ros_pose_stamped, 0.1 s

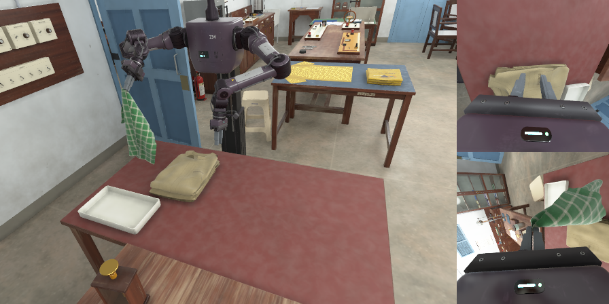R 569 -238 505, 78 0 -62, -62 0 -78, 2. L 470 172 212, 31 0 -95, 95 0 31, 30. Base. Camera 1526 725 932, -75 -36 -55, -39 92 -7
right_pose: {position: {x: 0.5691, y: -0.2381, z: 0.5050}, orientation: {x: -0.638, y: 0.636, z: -0.307, w: 0.306}}
right_gripper: {position: 0.0025}
left_pose: {position: {x: 0.4696, y: 0.1720, z: 0.2125}, orientation: {x: 0.697, y: 0.700, z: 0.111, w: 0.112}}
left_gripper: {position: 0.0303}
base: {forward: 0.0000, left: 0.0000, turn_left: 0.000}

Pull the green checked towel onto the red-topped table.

right_pose: {position: {x: 0.5840, y: -0.2382, z: 0.5393}, orientation: {x: -0.625, y: 0.624, z: -0.331, w: 0.332}}
right_gripper: {position: 0.0001}
left_pose: {position: {x: 0.4694, y: 0.1721, z: 0.2125}, orientation: {x: 0.697, y: 0.700, z: 0.111, w: 0.112}}
base: {forward: 0.0002, left: 0.0000, turn_left: 0.000}
